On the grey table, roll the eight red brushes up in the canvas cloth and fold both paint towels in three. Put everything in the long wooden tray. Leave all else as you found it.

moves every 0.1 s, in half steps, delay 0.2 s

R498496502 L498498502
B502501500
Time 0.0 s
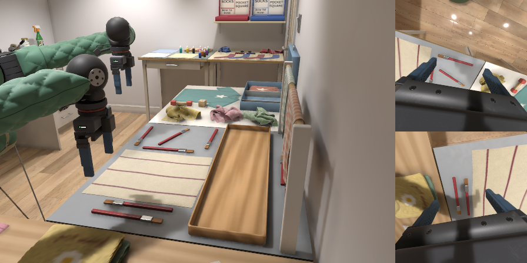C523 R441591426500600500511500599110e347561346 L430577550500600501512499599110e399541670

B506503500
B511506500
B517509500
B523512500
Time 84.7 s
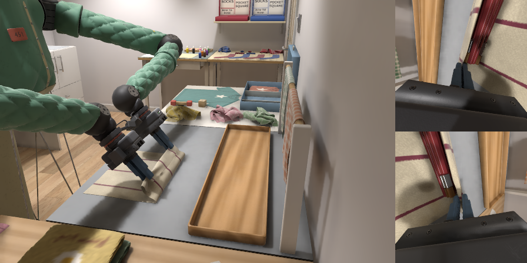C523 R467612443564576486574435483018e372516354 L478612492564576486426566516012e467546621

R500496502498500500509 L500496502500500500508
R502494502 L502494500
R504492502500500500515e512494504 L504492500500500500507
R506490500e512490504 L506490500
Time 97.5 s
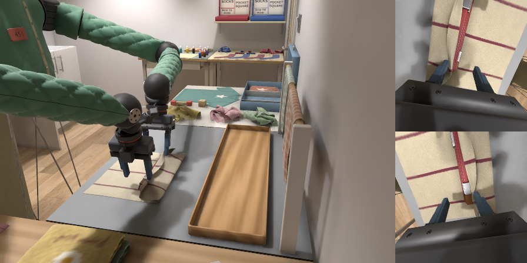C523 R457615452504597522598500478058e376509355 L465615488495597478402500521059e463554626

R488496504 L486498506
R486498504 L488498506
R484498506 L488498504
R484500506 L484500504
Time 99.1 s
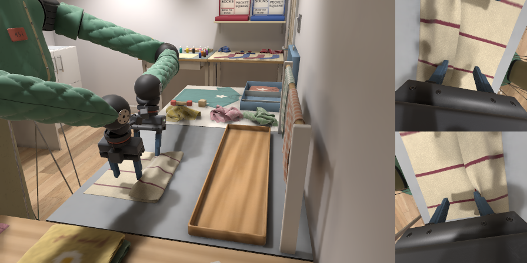C523 R450616454504597522598500478058e373511354 L458616490495597478402500521059e462556628

hold
R492496500498500500500 L494496506502500500500
R486496500496500500495 L488496510504500500494
R476494498492500500500e508494504 L480494516508500498500
R470494496490500502490 L474494522510500496496
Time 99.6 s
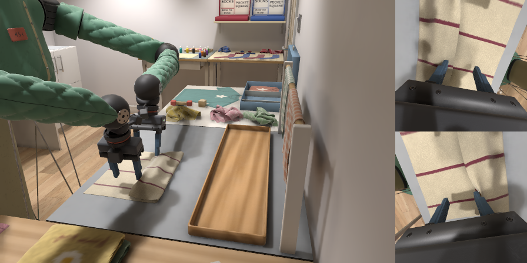C523 R449616453504598521598500478058e372511354 L457616490495598479402500521053e462556628

R464492494488500502500 L470494526512500496500
R462494492488500502497 L470494526512500498496
R464496494488500502500 L470496524510500498500
R466496498488500504500 L470496520510500498500
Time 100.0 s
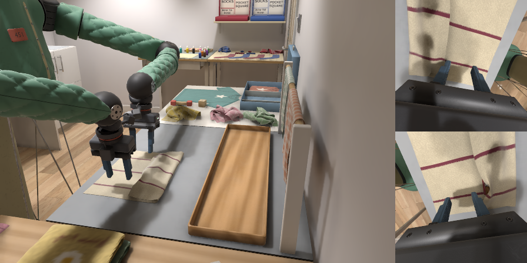C523 R442615452503599513598500478045e370509353 L452615495497599487402500521045e463554628

R470498500490500504500 L474498518508500498500
R472500502492500502497 L476502514508500498497
R472506502494500502500 L476506514508500500500
R472508502494500502500 L474508510506500500500
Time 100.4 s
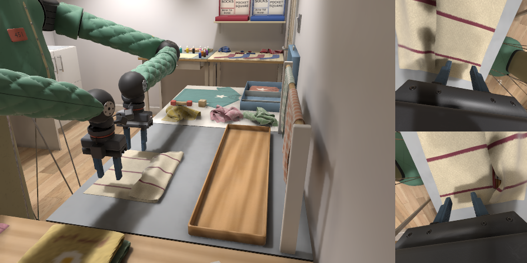C523 R436616451501600506598500478042e370509353 L447616498499600493402500521042e464553627

R472510502494500500500 L478510510506500498500
R474510504494500500500e512500504 L478512510506500498500
R476510504494500502500 L480510510
R482510504496500502497 L482508510504500500500
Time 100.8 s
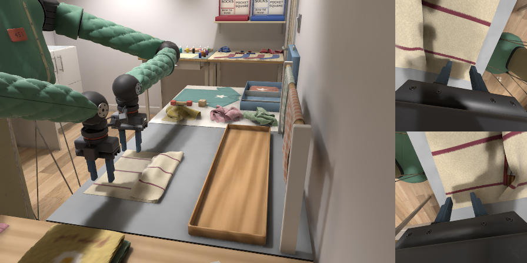C523 R431618451501600502598500478042e370510353 L442618500500600498402500521042e464554625

R484508504496500500500 L486508508
R490502502 L490504504
R494500502
hold
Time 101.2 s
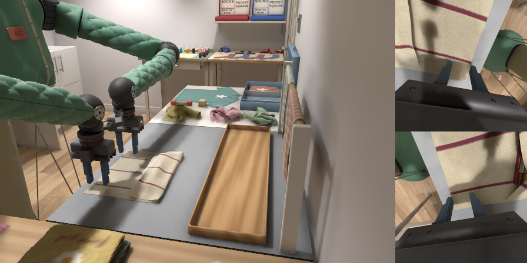C523 R428620452500600500598500478039e371511353 L440620501500600499402500521042e463555625

hold
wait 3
R506492504504500500500 L504492496496500500500
R514486508510500498500 L510486488490500502500
R526478514518500496500 L518478480482500504500
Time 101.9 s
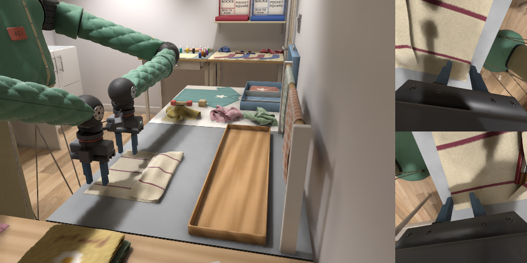C523 R428620452500600501598500478039e371511353 L440620501499600498402500521042e463555625

R536472520524500494500 L524474474476500504500
R544470520526500494500 L530470470474500504500
R546472520528500494500 L532470468472500506500
R544476518524500494500 L532476470474500506500
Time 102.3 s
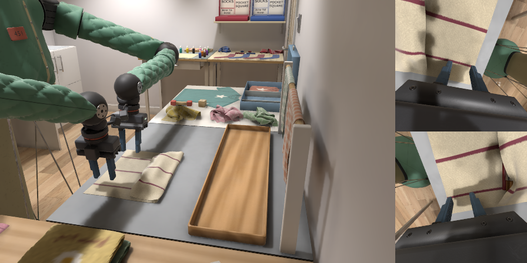C523 R435615455503599516598500478039e367510352 L445615495496599484402500521042e462556629

R540482514520500494500 L530484474480500504500
R536490510514500496500e516496504 L528490480486500502500
R532496504510500498500 L526494484490500502500
R530498504506500498500 L526500488492500502500
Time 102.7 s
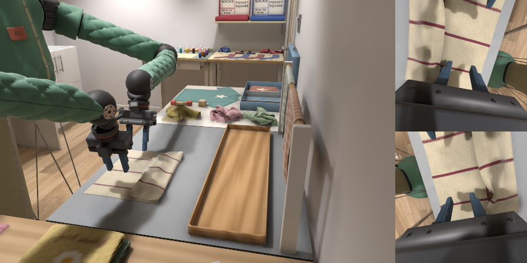C523 R444612458507595530598500478039e367510352 L451612489493595470402500521042e460558632

R526500504506500498500 L524500488494500500500
R518502502 L518502492496500500500
R514502502 L512500494496500500500
R508502502 L506504498
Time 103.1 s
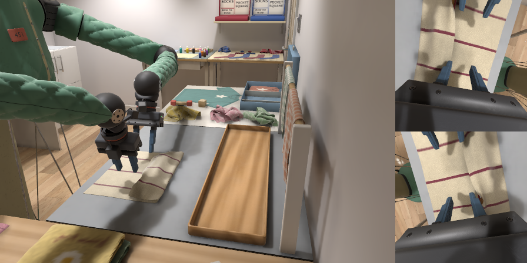C523 R450613458507594534598500479039e369510353 L457613487492594466402499521042e460560632

R502506502 L502508502
R498512502 L498512502
R498516502 L498514502
R498518502502500500500 L498518502
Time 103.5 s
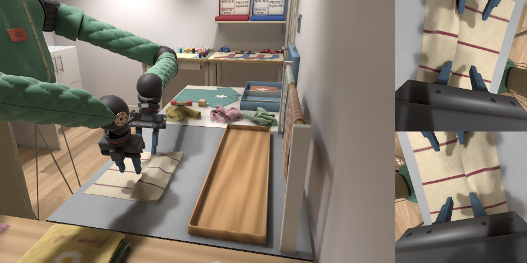C523 R451615458508594534598500479039e370511353 L458615486492593465402500522042e459561632

R498518502 L498520502
R498516502 L498518502
R500514502 L498514502
R500510502 L500510502
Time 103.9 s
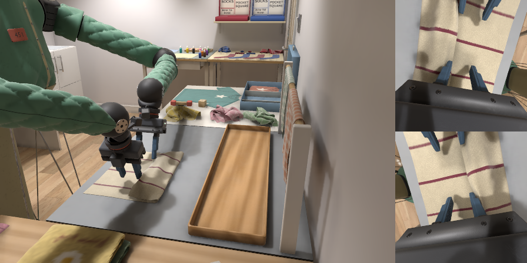C523 R451619458507593535598500479039e371513353 L458619486492593465402500521042e459563632

R498506502 L500506502
R500502502 L500502500
R502500500 L502500500
R504498500 L506498500
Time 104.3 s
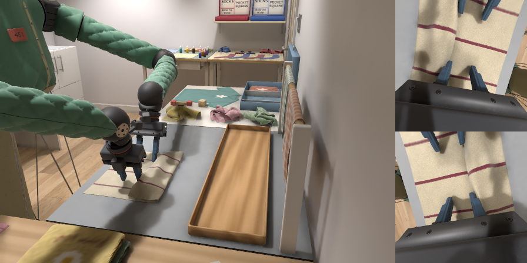C523 R452621458507593535598500479039e372514354 L458621486492593465402500521042e458564632

R508496500 L510498500
R512496500 L512496500
R514496498 L512498500
R512498498e518496506 L512498498
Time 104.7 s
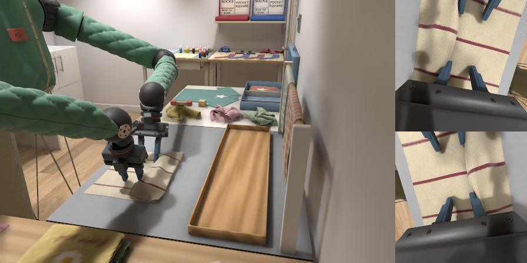C523 R454621457507593535598500479039e373514354 L460621486492593465402500522042e458564631

R512498498 L514498498
R514496500 L514496498
R512496500 L512496500e504494490
R512496498 L510496498e504494490
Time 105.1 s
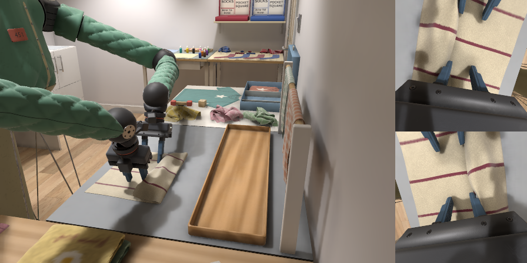C523 R457621457507593535598500478039e375513355 L463621485492593465402500521042e459563630

R510498498 L510496500
R506498500 L506498500
R502496502 L504498500
R500496502 L502498500
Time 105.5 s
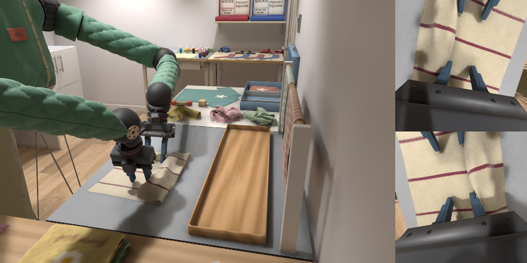C523 R459621456507593535598500479039e376513355 L465621485492593465402500522042e459562630

hold
hold
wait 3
R498498502498500496500 L498498502500500498500
R498498502498500494500 L498498502498500494500
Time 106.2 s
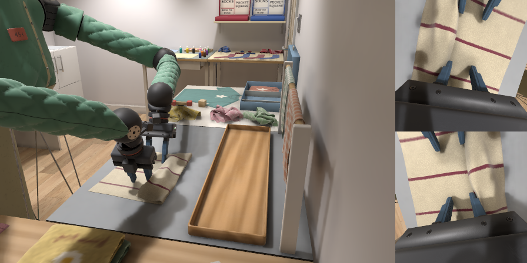C523 R459621456508593535598500479039e376513355 L466621485492593465402500521042e459562630

R498500502498500492500 L498498502498500490500
R498500502498500490500 L498500502498500490500
R498500502498500490500 L498500502498500490500
R498498502498500492500 L498500502498500494503
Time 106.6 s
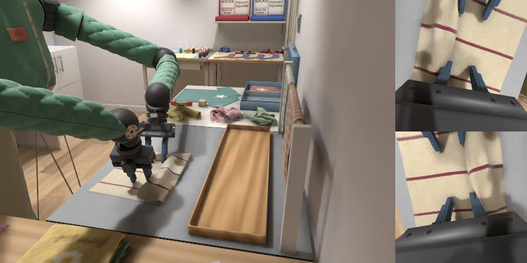C523 R459622456513593534598495479039e375513355 L466622485497593464402505521042e459562630

R498498502 L498498502498500496503
R498498502498500498504 L498498502500500498507
R498498502 L496498504
R496498504500500500507 L494498504500500500506
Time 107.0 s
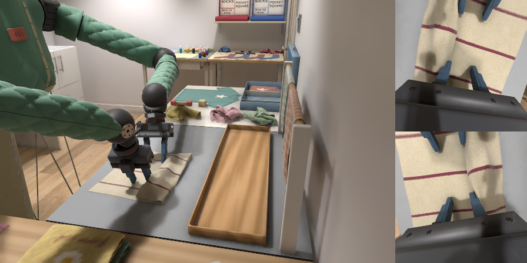C523 R459622456516593533597491479039e374513355 L465622485500593463403509521048e459562631

R494498504 L492498504
R492498504500500500504 L490498502500500500507
L490498504
R494498502500500500504 L490498504500500500506
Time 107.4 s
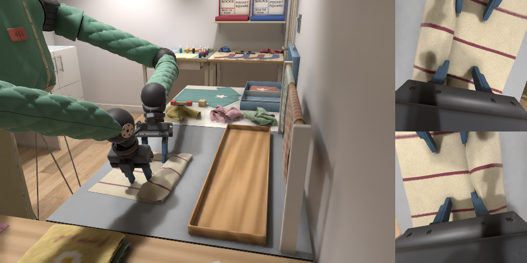C523 R458622456516593533597491479050e374513354 L464622485500593463403508521060e459562631

R494498502 L490498504
R494498502500500500503 L490498502500500500505
R494498502 L490498502
R494498504 L492498502
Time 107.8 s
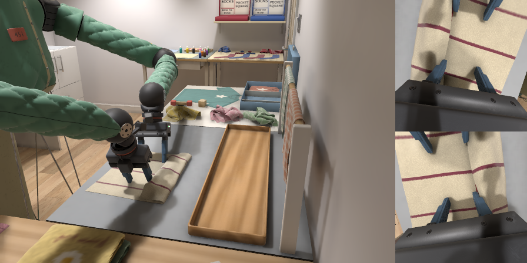C523 R458622456515593533597492479056e373514354 L463621485500593463403508521071e459562631

hold
L496498502
R498498502
L498498502498500498503
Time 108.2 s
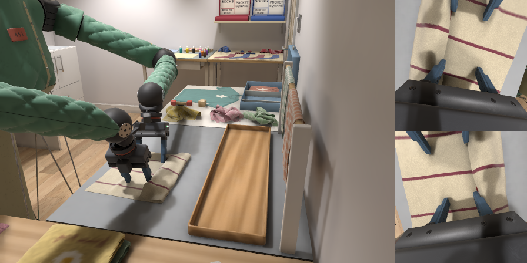C523 R457622456515593533597492479056e373514354 L462621485500593464403508521071e459563631

L498498502498500498503
L498498502500500500503
L498500502500500500497
hold
hold
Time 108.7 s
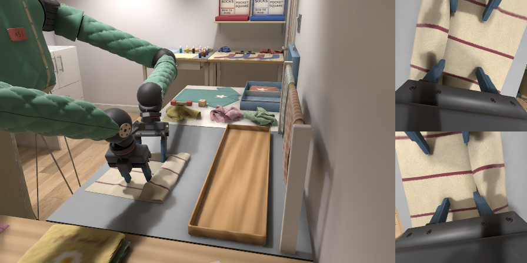C523 R457622456515593533597492479056e373514354 L462621485500593463403508521073e458563632

hold
hold
hold
R494496502 L496496502
R490494504 L492494502
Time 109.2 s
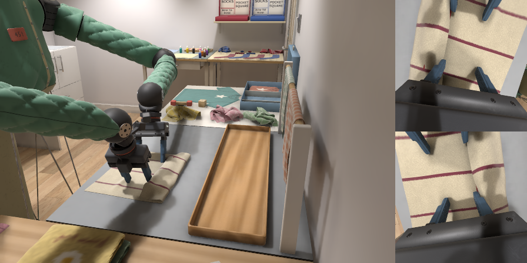C523 R457622456515593533597492479056e373514354 L462621485500593463403508521070e458563632

R486490506 L488490504500500500503
R482486506 L484488506500500500497
R474488506496502502500 L482488510504500500500
R468490504492504504496 L480490516508502498489
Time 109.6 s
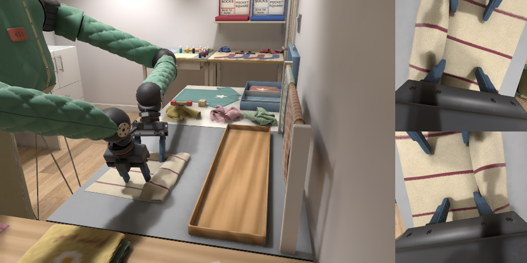C523 R455621457515593533597492479057e371513353 L460621486500593463403508521073e458563632

R462492502488504506500 L478490524514502498500
R454492498484506510491e510488502 L474492532518504500491
R446492498482506512500 L470492538522504502500
R446492498480508514496 L472494542524506500492
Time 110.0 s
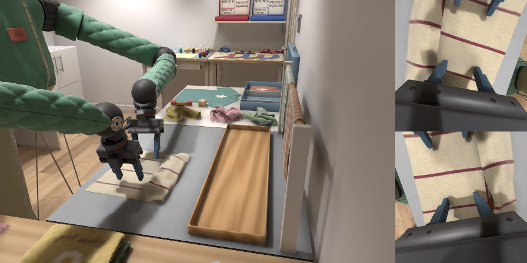C523 R447619457512596526597494476048e370512353 L456619490500596471403507524053e460560632

R446492498478508514500 L474492540524506500500
R450494496478506512500 L474494538524506500497
R458496498482504510500 L478496532520504500500
R468496500486504508500 L482496526516504500500
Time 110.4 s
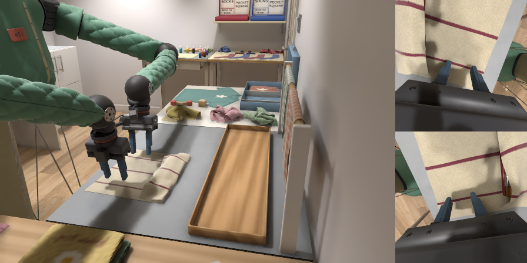C523 R438618456505599513596498472044e372511354 L451618497499599486404503528042e462555630

R476498502 L484500518510502500500
R484502500494502502497 L486502512506502500500
R486506500494502502500 L488506510504502500500
R488508502 L490508510504502498500
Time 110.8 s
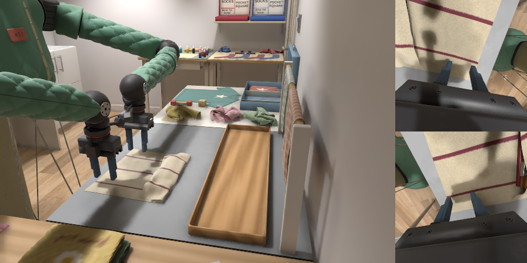C523 R432618455501600505595500470044e373511354 L448618502499600495405501530042e463553629

R490512502496500500500 L492512510504500498500
R490514502496500500500e520500508 L490514508504500500497
R490514502e518502508 L492514506
R492512502498500500500 L494512504502500500500e500502492
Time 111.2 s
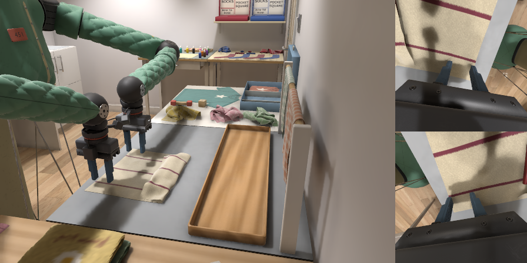C523 R430621455501600501595500469041e375512355 L446621503500600498405500531042e463554629

R494508502 L494508504
R496502502498500500500 L496502502
hold
hold
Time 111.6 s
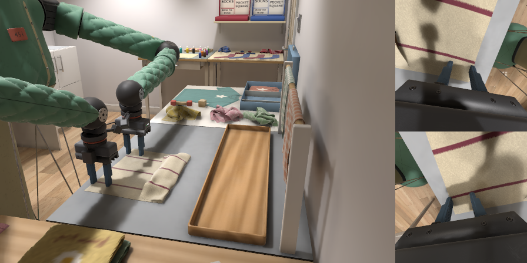C523 R429623455500600500595500469040e377512356 L445623504499600500405500531039e463554628

hold
R498502502500500500496 L498502502500500500497
hold
hold
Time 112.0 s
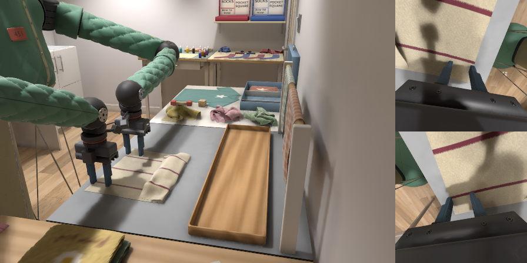C523 R429623455500600500595500469040e377512356 L445623504499600500405500531036e463554628

R498502500500500500497
hold
hold
R500502500500502500497 L498502504500500498496
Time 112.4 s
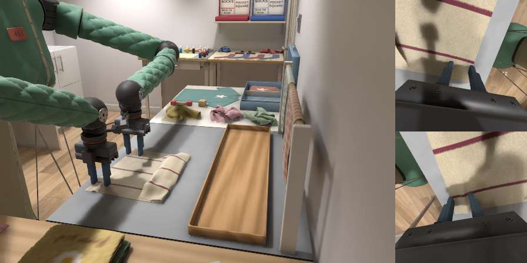C523 R429623455500600500595500469034e377512356 L445623504499600500405500531036e463554628

L500502502
R502502500498500500497 L502502502500500500495
L504502502
R504502500500500498496 L504502502500500500496
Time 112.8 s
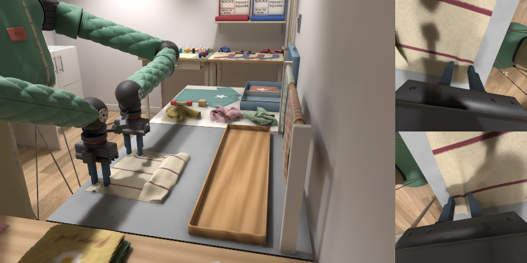C523 R429623455500600500595500469028e377512356 L445623504500600500405500531028e463554628

R504502498 L504502500
R504502498500500500496 L504502500500500498496
R504502498 L504502500
R504502500498500500495 L504502500500500500496
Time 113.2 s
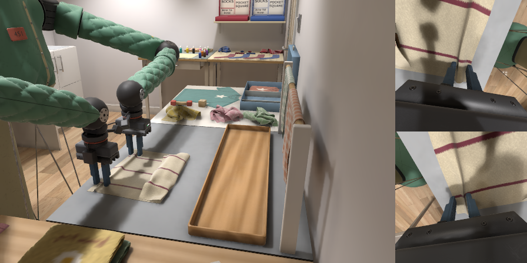C523 R430623455500600500595500469021e377512356 L446623504500600500405500531020e463554627

R504500500 L504502500
R504500500500500498496 L504502502498500500496
R504502498 L504502502
R504502498500500500496 L504502502500500498497
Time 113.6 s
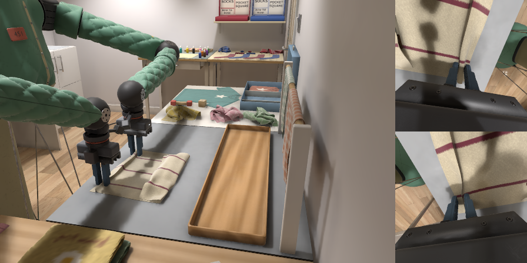C523 R431623455500600500595500469013e377512356 L447623503499600500405499531013e463553627

L504502500
R504502500500500500497 L506502500500500500497
R504502500
R504502500 L504502502500500500495
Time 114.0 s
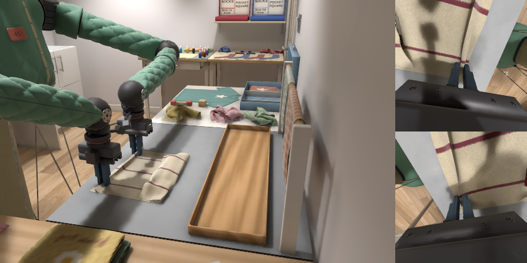C523 R432623454500600500595500469005e378512356 L447623503500600500405500531010e463553627

L504502502500500498495
R504502500 L504502502
R504502498 L504502500
R504502498 L504502500
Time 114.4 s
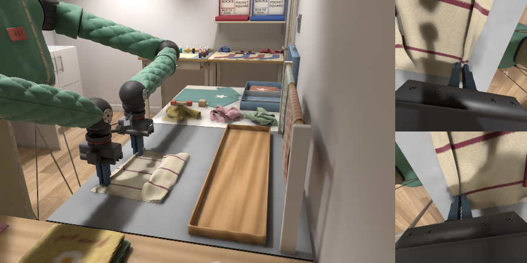C523 R432623454499600500595501469004e378512356 L448623503500600500405500531008e464553627

hold
L502502502
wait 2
R500496500 L500496502
R502488500 L502490502
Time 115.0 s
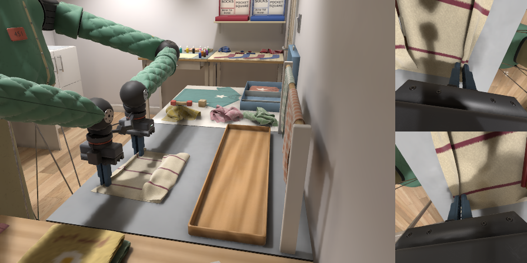C523 R433623454499600500595501469004e378512356 L449623502500600500405500531008e464553627

R502476500498500498495 L502482502498498500500
R502466500 L502472502
R500462502500498500500 L502466502
R502460502 L502464500
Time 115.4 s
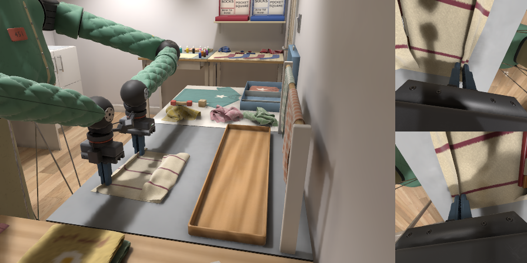C523 R434620454500600500595500469003e376511355 L450621502500600500405500530008e464552627

R508460500 L506466498502498500500
R512460498 L508468498
R516458496 L512466498
R518456496500498500500 L516462498
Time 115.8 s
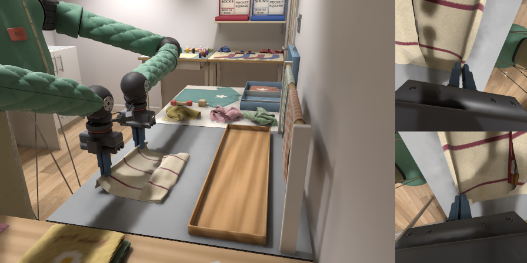C523 R435612453500600500595500470002e374508354 L451614502500600500404500529008e465548627

R520458496e508480504 L518462498498498500500e504490494
R522458496 L520466498e506484494
R526462496 L522470498500498500500
R528464496500498502500 L524468496500500502500
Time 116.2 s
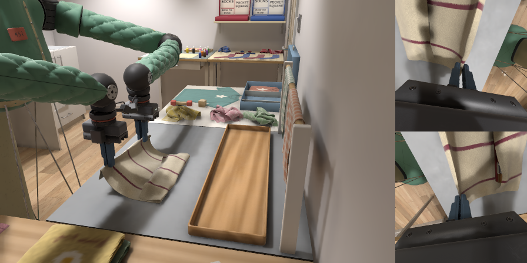C523 R439605452500600500596500471002e374504354 L454607501500600500404500529008e466545627

R530466494500498504500 L524472494502500504500
R532468494500498506500 L526474494502498504500
R536470494500498506500 L528476494502498506500
R536476494502498506500 L530478494500500506500
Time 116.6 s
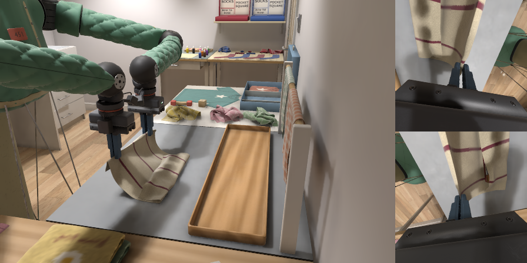C523 R445598451498600500596502471002e376501355 L459602500498600501404498528008e468541625

R536480494502500506500 L532482494500500506500
R538482492502500506500 L532484494502498506500
R540484492500498508500e536490516 L532486494502498508500
R540486492502498508500e540488520 L532488494502498508500
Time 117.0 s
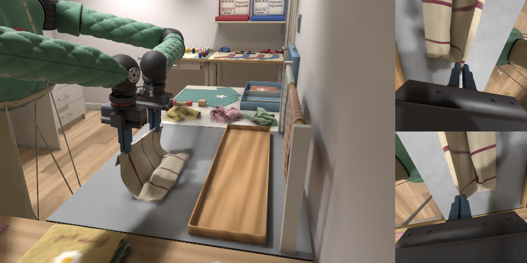C523 R453593449493600502596507472002e379500357 L466598498493600501404493527008e469539623

R542488492502498508500 L534492494502500508500
R542490492502500508500 L536492494502500508500
R540498492502500508500 L534498494502498508500
R542500490502500508500 L536500492500498508500
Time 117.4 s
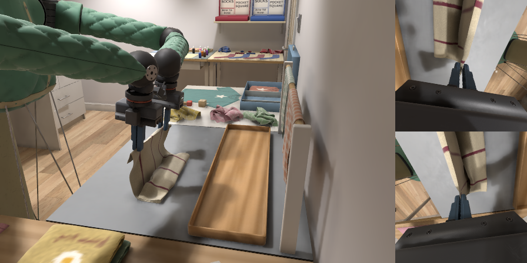C523 R462591447487599503596513474002e385497360 L474596496487599503404487526008e469538620

R542504490500498508500 L534504492500500508500
R544506492500498508500 L534506494502500508500
R540508494502498508500 L532506496502498508500
R538510494502498508500 L530508494502498508500
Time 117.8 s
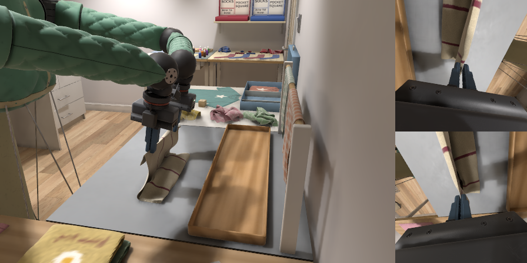C523 R471592444481598504595519474002e392498363 L481597495481598504405480526008e470539617

R534514492502500508500e546510528 L528510494502500506500
R532518494502500508500 L524512494502500506500
R528522494502500508500 L524516498502498508500
R526526496502498508500 L520520498502498508500
